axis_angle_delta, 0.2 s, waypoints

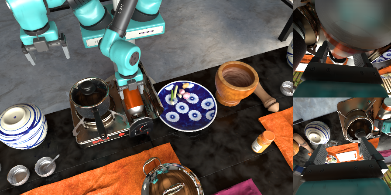R 605 -323 350, 0 0 -100, 0 100 0, 94. L 645 -83 124, 9 1 -100, -6 100 1, 69. Camera 1203 -175 851, -57 16 -81, 28 96 -1

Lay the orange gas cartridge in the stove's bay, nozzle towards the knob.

left position: 1.0 0.0 -1.3; rotation: 0.03 -1.00 -0.01 1.5; gripper: 5.9
